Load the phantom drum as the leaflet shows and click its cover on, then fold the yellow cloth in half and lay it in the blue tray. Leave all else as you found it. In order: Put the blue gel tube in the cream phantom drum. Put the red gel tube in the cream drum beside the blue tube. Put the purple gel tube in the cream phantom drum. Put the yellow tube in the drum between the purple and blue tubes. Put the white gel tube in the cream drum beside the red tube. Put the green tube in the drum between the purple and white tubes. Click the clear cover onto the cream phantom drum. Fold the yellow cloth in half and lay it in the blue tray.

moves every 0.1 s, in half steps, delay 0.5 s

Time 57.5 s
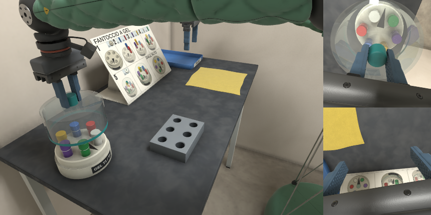C532 R529565471500600500463500407110e617527560 L439570367500600500453500412029e554500311

L502546501
L503548503
L504542501
L504530501
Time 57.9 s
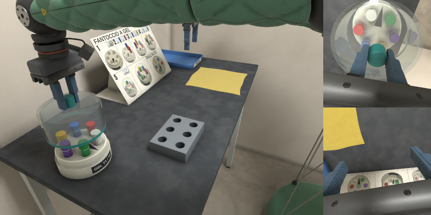C532 R529564471500600500463500407110e617527560 L439570367500600500453500412029e554501311

L504526501
L504524501
L504514501
hold
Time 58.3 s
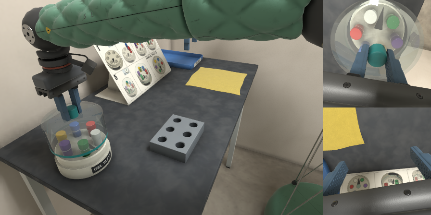C532 R529565471501600500463500407110e617527560 L439582367500600500453500412029e553505310

hold
hold
hold
L504500501
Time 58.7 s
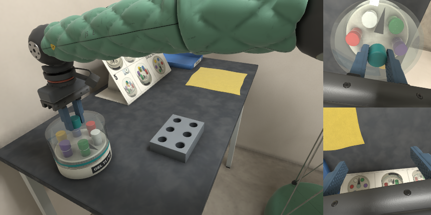C532 R529564471500600500463500407110e617527560 L439588367500600500453500412029e552507310

L502506501
L502510501
L502518501
L502524501
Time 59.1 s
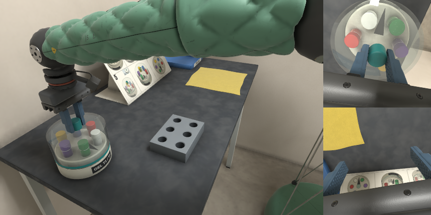C532 R529565471500600500463500407110e617527560 L439588367500600500453500412029e552507310

L502530499
hold
hold
L504520501
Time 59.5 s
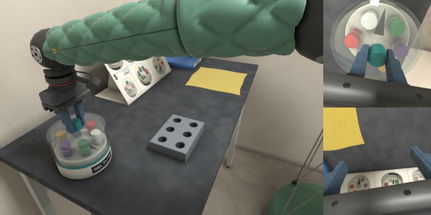C532 R529564471500600500463500407110e617527560 L439589367500600500453500412029e551507311

L504510501
L504500501
L504492501
L504490501
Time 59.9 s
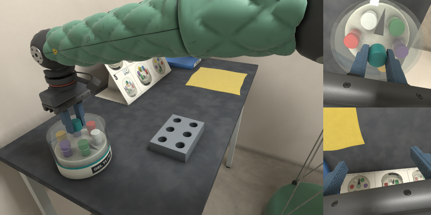C532 R529564471500600500463500407110e617528560 L439589367500600500453500412029e551508311

hold
hold
hold
L502490501500500500515
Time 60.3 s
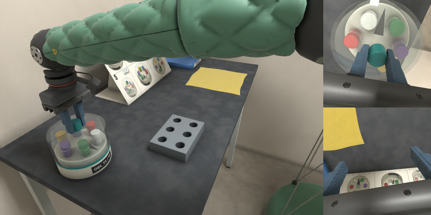C532 R528565471501600500463500407110e617528560 L439589367500600500453500412029e551508310

hold
hold
L504494501
L504496501
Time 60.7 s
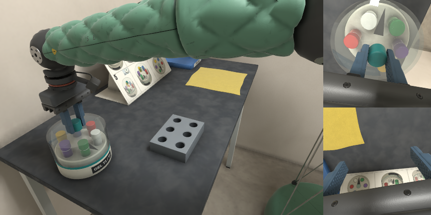C532 R529565471500600500463500407110e617527560 L439589367500600500453500412029e552507310

L502478501
R504498499500500500460 L506456500500498500500
R516502483500494500460 L529438500500492500500
R531508462500488500460 L554436499500486500500
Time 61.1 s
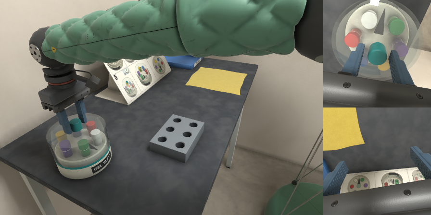C532 R529564471500600500463500407110e617527560 L439588367500600500453500412044e552507310

R543514440501482502460 L580456496501478502500
R554518425501476502474 L598484495500470500500
R558522417500474500500 L607496497500468500500
R556522420499474498500 L606498499499468498500
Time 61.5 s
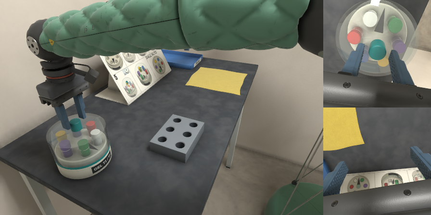C532 R530565470501600500465500407089e617528560 L441581367500600500455500411044e554503309

R557524422498474499500e470514467 L606500499499468498500
R558524419498474501500 L608504499499466498500e539482462
R558522419500474500500 L610506498500466500500
R558520419500474500500 L610506498500468500500
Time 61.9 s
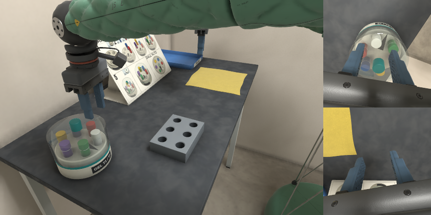C532 R540569454500600501480501402044e613529556 L460576366499600500474500404044e565495295

R556522420500474500500 L605510497499468498500
R556522420500474500500 L605514497499468498500
R554522420498474501500 L606516499501468498500
R556522420498474501500 L606516499502468499500
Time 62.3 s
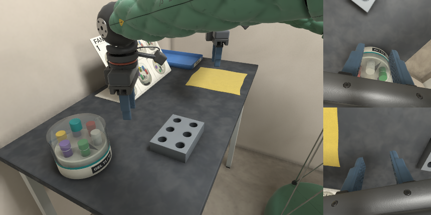C532 R552575437500600500500500400044e607531550 L483577365499600500498500400044e576490283

R558522419499474498500e462514438 L608516499500468500500
R560522419500474500500e463510436 L607518497499468498500
R556520424500476500500 L603518498499470498500
R552522427500476500500 L599518499499472498500
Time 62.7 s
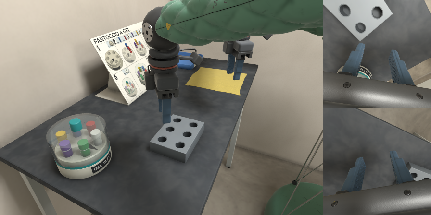C532 R563580419499600500519501402044e600533540 L505581365500600500522500402044e586489273

R542516442498480501500 L579514499500476500500
R532510458498486501500 L558510500500482500500
R517504481 L532504501e498510494
L511498501499498498500
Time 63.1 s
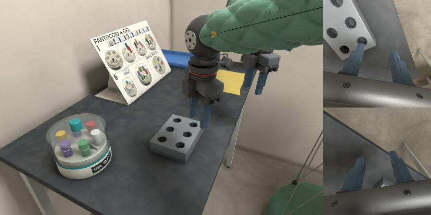C532 R576585402500600501537501407044e593534526 L527585364500600500544500410044e596488265

R502498501
hold
L504498501
hold
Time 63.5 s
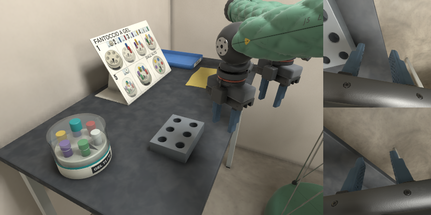C532 R582588392499600500547500412044e589536518 L540588364499600500555500417044e600488262

R504496501
R506494500 L502498501
R504494501
hold
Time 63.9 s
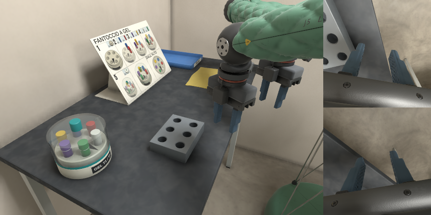C532 R582588392500600500547500412044e589536518 L540588364500600500556500417044e600489261

hold
hold
B500501496
B501503489
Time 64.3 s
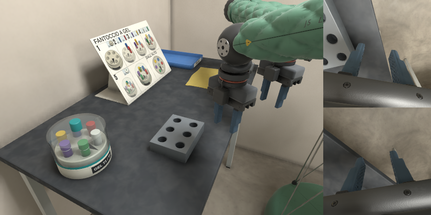C532 R582588392500600500547500412044e589536518 L540588364500600500556500417044e600489262

B502506479
B503509470
B503512460
R503498501 B504514453
B505517444
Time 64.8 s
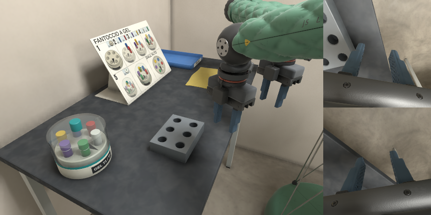C532 R582588393499600500546500411044e590536519 L539588366500600500554500416044e598489263

B506519437
B507520432
B508522426
B508523422
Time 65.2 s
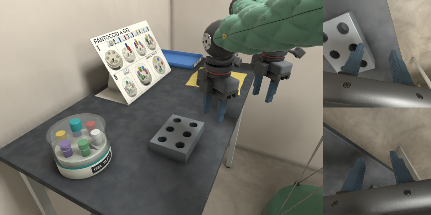C532 R578588402500600500537500407044e597536525 L533588378500600500546500411044e585489269

B508523418
B508524418
B508524417
B508524419
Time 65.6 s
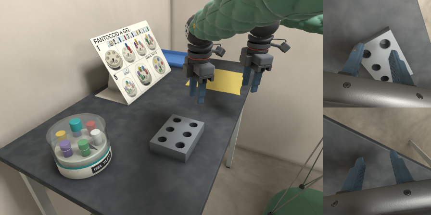C532 R574588420500600500519500402044e614536537 L525588405500600500529500404044e557489287

B508523420
B508523422
B507521427
B507520431
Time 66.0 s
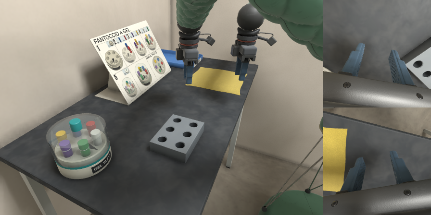C532 R574588444500600500495500400044e641536548 L523588442500600500505500400044e525489319

B506518437
B505516446
B504514454
B504512461
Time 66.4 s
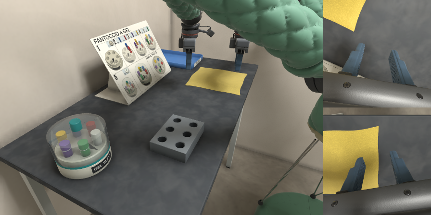C532 R580588469500600500469500405044e675536552 L530588480500600500479500402044e499489366

B502508471
B501505480
B501503490
hold
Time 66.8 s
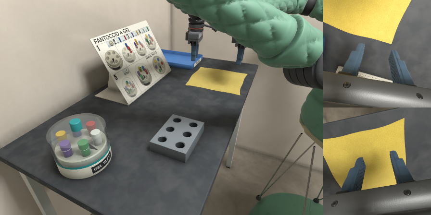C532 R588588484500600500453500412044e695536550 L540588503500600500463500407044e490489396

hold
hold
hold
R502500499 L502500499
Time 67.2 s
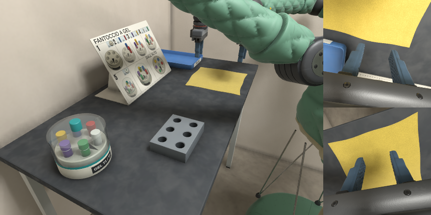C532 R591588489500600500448500415044e702536548 L545588511500600500457500410044e488489407

R504516501 L504516501
R505536505 L505534505
R504558509500498500500 L505554512500498500500
R506572510 L507568514
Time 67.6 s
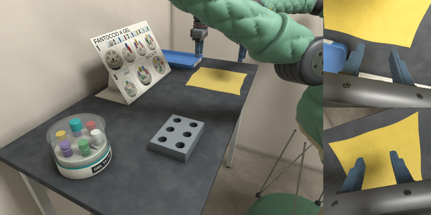C532 R591588489500600500448500415044e702536548 L545588512500600500457500410044e488489408

R506578510500498500500 L509576513500498500500
R506574508500498500500 L510574511
R505564505 L506562508502498501500
R503554503 L503550503
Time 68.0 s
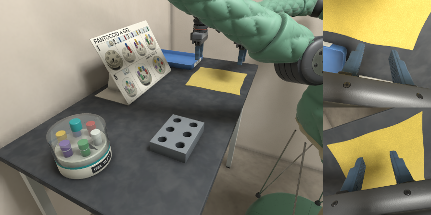C532 R591594490500600500448500415044e703539548 L545594513500600500457500410044e488489410

R502538501 L502538499
R502530499500498500496 L502528499500500500497
R502514499 L502514499
R502504499499502502496 L502502499500502500495
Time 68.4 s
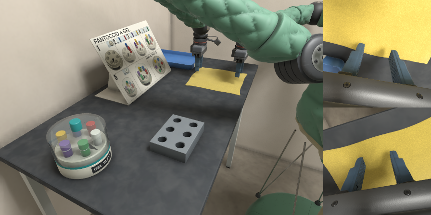C532 R592610493500600500449500414044e704548550 L546610516500600499458499409044e488491421

L502502499500502500494
R502504499500502500493 L501502498500502500493
hold
R501504496500502500495 L501502498500502500495
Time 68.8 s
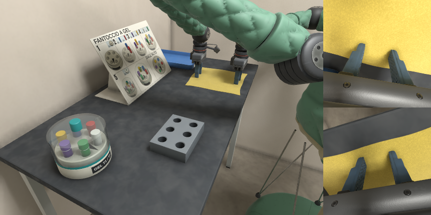C532 R592618493500600500450500413040e704554550 L547618516500600500459500409041e489493428

hold
R502504499500502500493 L502502499500502500492
hold
R502504499500502500492 L501502498500502500493
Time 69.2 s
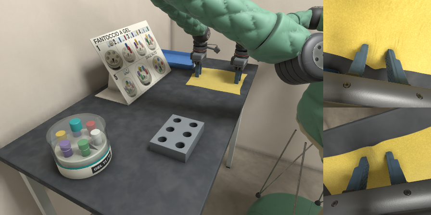C532 R592618493500600500449500414031e704554550 L547618516500600500458500409031e489494428

hold
R502504499500502500494 L501502498500502500495
hold
R502504499500502500500 L501502498500502500495
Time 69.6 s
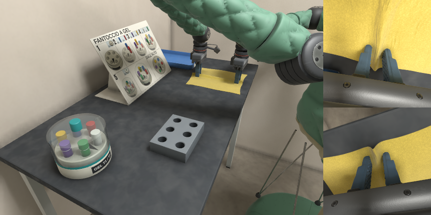C532 R592618493500600500448500415021e704554550 L547618516500600500457500410020e489494428

hold
R502504499500502500500
hold
R502504499500502500495
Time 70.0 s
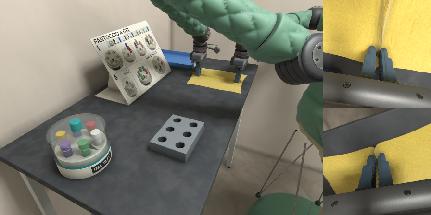C532 R592618493500600500447500415006e704554550 L547618516500600500456500410007e488494428

hold
hold
hold
hold
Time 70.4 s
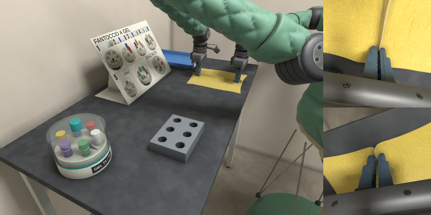C532 R592618493500600500446500416006e704554550 L547618516500600500455500411002e488494427

R504484499 L501482498
R504460499 L501456498
R503426497 L502424499
R503402495 L503400497
R505392495 L503390495
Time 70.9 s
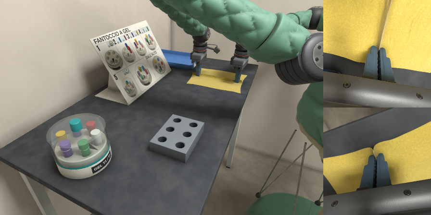C532 R592618493500600500445500416002e704554550 L547618516500600500455500411002e488494427

R503390497e500438494 L502388499
R499390502 L499390504
R494394509 L493394511
R476414527495500503500 L474412528498502501500
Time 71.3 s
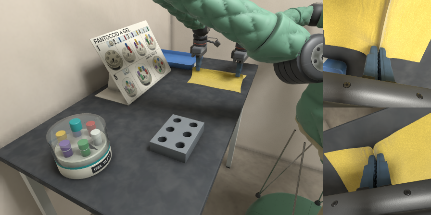C532 R592608493500600500445500416002e704550550 L546608517500600500455500411002e488492422

R455436546493500504500 L454434548495502503500
R437464566492500506500 L437462566
R429488572492500506500 L429486574497500503500
R427498572492500506500 L427498574497500503500
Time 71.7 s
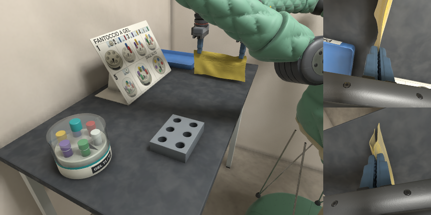C532 R591582494500600500445500416002e705533548 L546582517500600500455500411002e490485411

R427498572492500506500 L427498572497502503500
R427500572492502508500 L427496572497502505500
R428500574492502508500 L428496574
R428504574490500508500 L428500574497500503500
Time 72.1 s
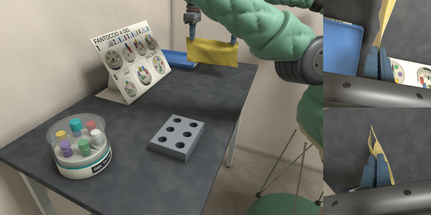C532 R581573505496600495446494416002e702532547 L535573528500600497454497411002e492483414

R427506574490500508500 L427502574497500503500
R425508573492502506500 L426502575497502505500
R427508572492502506500 L428504574497502505500
R430508570492500508500 L430506570
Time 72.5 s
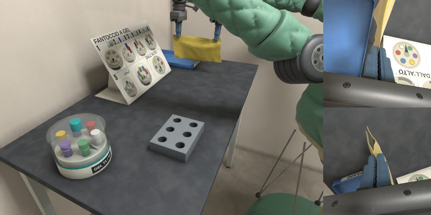C532 R563573523491599487445485418002e691538546 L517573546497600494454493412002e495483429

R432510569492500508500 L432506569497500503500
R444510555494502507500 L446506556
R463508540497502505500 L463504540499502504500
R483502518 L483498516
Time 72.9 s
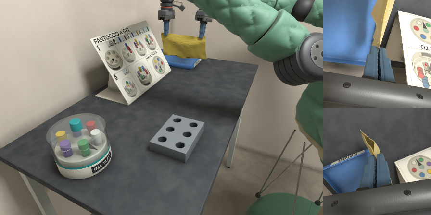C532 R547574539487597480446476419002e679543543 L501575563496599490453489412002e499486444

L498492501
hold
hold
hold
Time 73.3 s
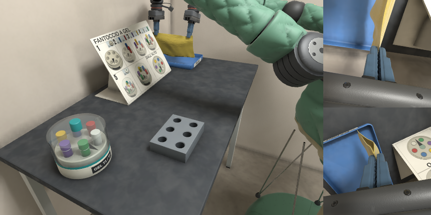C532 R535576550483595475447470421002e668545539 L490577575495599488453487413002e502490455

hold
hold
hold
hold
